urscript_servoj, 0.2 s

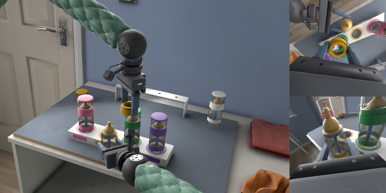R joints 86 56 -107 135 -16 -7 -89, 572 -1 74, 27 94 -22, 96 -27 -1, 55. L joints 130 22 -118 114 -59 68 62, 624 -38 217, 0 0 -100, 25 97 0, 57. Torso joints 488. Base. Camera 63 -633 675, 65 61 -45, 71 -70 6
servoj([1.5072, 0.9694, -1.8739, 2.3572, -0.2821, -0.1285, -1.5457]) # right
rq_move(128) # right
servoj([2.2752, 0.3857, -2.0513, 1.9921, -1.0255, 1.1875, 1.0907]) # left
rq_move(123) # left
set_torso([0.488])
set_base([0.000, 0.000, 0.0000])

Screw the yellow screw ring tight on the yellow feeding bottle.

servoj([1.5029, 0.9697, -1.8716, 2.3552, -0.2837, -0.1270, -1.5460]) # right
rq_move(140) # right
servoj([2.3452, 0.4101, -2.1152, 2.0899, -0.9995, 1.1280, 1.4039]) # left
rq_move(136) # left
set_torso([0.489])
set_base([0.000, 0.000, 0.0003])
